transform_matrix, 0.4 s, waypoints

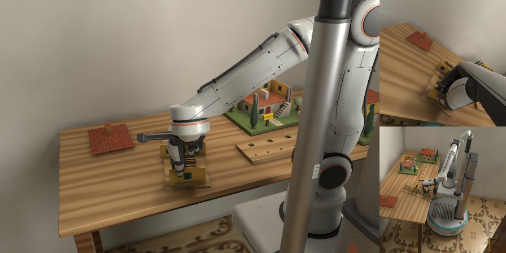R 295 309 70, 9 -2 -100, 97 -23 9, 0, tips 21 56 176, 33 77 178, 9 77 177, -14 57 89, -30 56 79. Base. Camera -460 531 621, 84 -29 -46, -34 -94 -3
matrix: 0.234 0.968 0.087 0.295 0.972 -0.233 -0.022 0.309 -0.001 0.090 -0.996 0.070; gripper: 0.000; thumb: 0.021 0.056 0.176; index: 0.033 0.077 0.178; middle: 0.009 0.077 0.177; ring: -0.014 0.057 0.089; little: -0.030 0.056 0.079
base: 0.000 0.000 0.000

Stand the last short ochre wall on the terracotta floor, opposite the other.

matrix: 0.251 0.964 0.087 0.301 0.968 -0.250 -0.024 0.307 -0.001 0.090 -0.996 0.112; thumb: 0.022 0.071 0.171; index: 0.032 0.069 0.175; middle: 0.009 0.071 0.174; ring: -0.015 0.058 0.083; little: -0.030 0.057 0.075
